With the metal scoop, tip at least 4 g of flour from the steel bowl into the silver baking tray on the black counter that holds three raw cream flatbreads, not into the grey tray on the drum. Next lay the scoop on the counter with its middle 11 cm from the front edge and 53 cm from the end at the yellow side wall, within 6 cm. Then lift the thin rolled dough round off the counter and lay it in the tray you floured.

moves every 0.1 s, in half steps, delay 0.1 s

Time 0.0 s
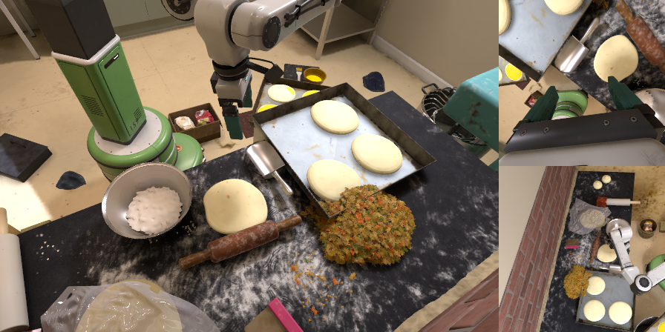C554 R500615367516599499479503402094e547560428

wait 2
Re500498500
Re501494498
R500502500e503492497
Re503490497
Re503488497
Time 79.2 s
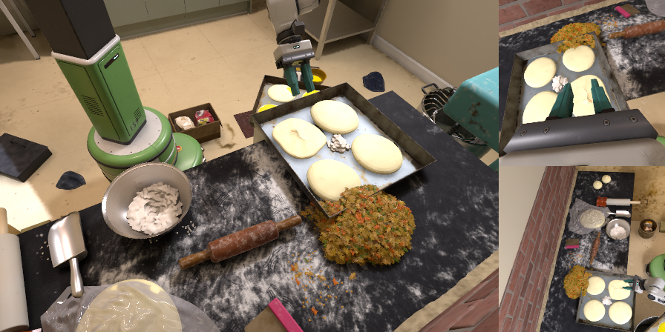C554 R542622404530562427408500462036e518566527

hold
hold
hold
hold
hold
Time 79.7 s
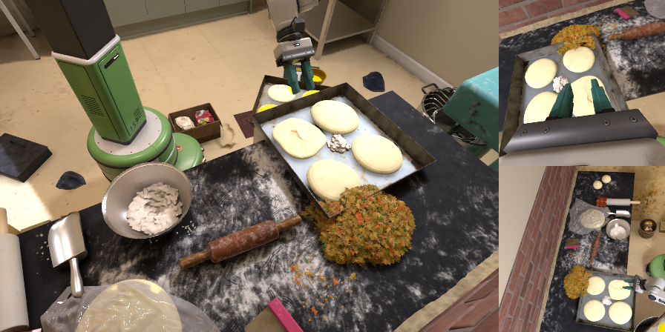C554 R543621404530562427408500462036e518566527

hold
hold
hold
hold
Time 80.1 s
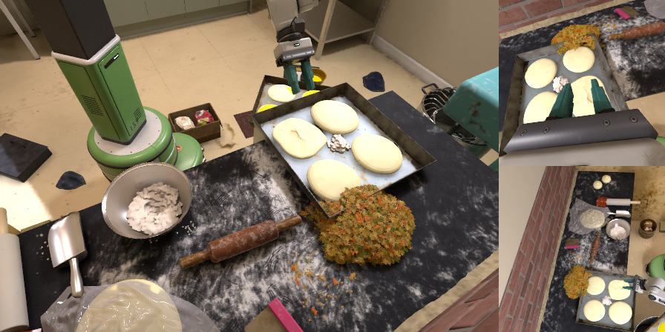C554 R543621404530562427408500462036e518566527

hold
hold
hold
hold
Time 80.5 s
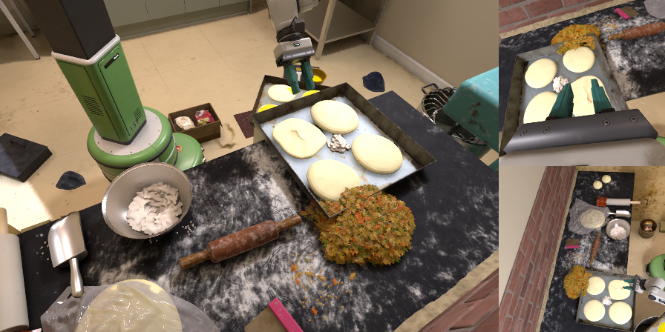C554 R543621404530562427408500462036e518566527

hold
hold
hold
hold
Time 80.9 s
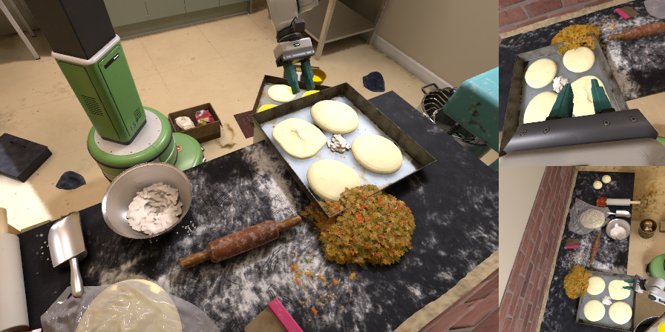C554 R543621404530562427408500462036e518566527

hold
hold
hold
hold
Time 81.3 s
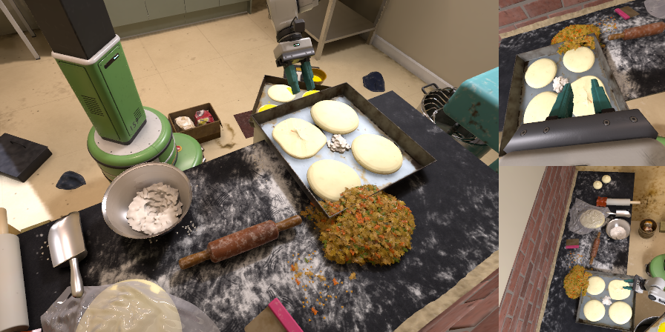C554 R543621404530562427408500462036e518566527

hold
hold
hold
hold
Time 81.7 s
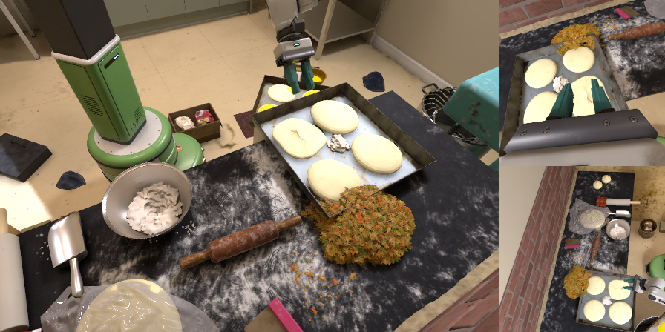C554 R543621404530562427408500462036e518566527

done
